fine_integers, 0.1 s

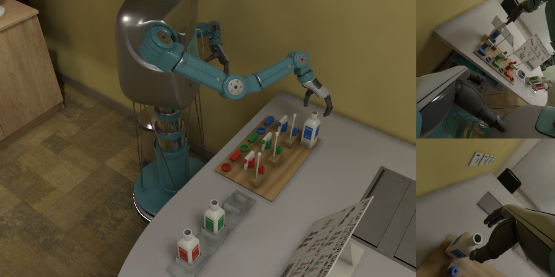R 637 -92 202, 0 0 -100, 89 -46 0, 72, tips 15 3 125, 21 90 126, 4 91 126. L 190 133 183, -32 -92 -22, -80 14 58, 96, tips 15 12 123, 21 -106 124, 4 -106 125. Base. Camera 428 -1448 1281, -12 71 -69, 99 16 -1
63686,-9214,20249,-26792,-16356,-7,7193,1470,332,12453,2103,8992,12551,444,9058,12570,19036,13270,18324,14607,-10775,4292,9600,1520,1198,12310,2117,-10568,12423,409,-10622,12529,0,0,0

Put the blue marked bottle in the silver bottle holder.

63688,-9214,18890,-26790,-16355,-6,7210,1471,307,12450,2100,9011,12550,446,9076,12571,19059,13246,18298,14607,-10775,4292,9600,1520,1198,12310,2117,-10568,12423,409,-10622,12529,-18,-6,0
